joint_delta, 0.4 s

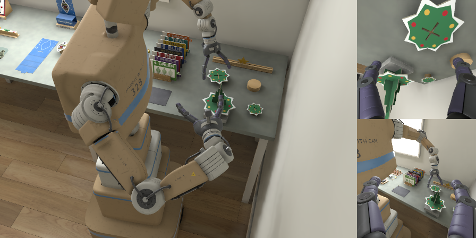R joints 55 38 -35 95 -74 49 130, 329 -88 390, -36 93 -7, 93 36 5, 126, tips 0 -74 146, 0 74 147. L joints 84 80 -115 106 -35 3 -27, 356 400 91, 30 -36 -88, 76 65 0, 126, tips 0 75 146, 0 -74 147. Torso joints 514. Base. Camera 400 -905 1293, -11 63 -77, 98 17 0

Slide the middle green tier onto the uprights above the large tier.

R501500499499500501499500 L475513495365509638360500i500500500 B500500500
